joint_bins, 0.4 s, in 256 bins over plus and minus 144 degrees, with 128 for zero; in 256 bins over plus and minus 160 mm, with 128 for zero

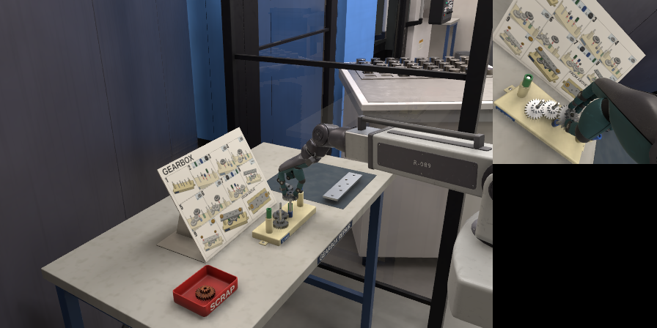R joints 19 84 68 17 -51 -29, 675 -151 118, 0 0 -100, 100 7 0, 19, tips 15 30 121, 23 64 123, 6 64 122, -8 29 64, -17 31 57. Torso joints 711. Base. Camera 22 999 778, 53 -75 -39, -82 -57 -3

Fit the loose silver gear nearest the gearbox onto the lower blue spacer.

129 127 127 130 130 128 11 128 128 128 128 128 128 128 128 128 128 128 128 128 128 128 128 128 128 128
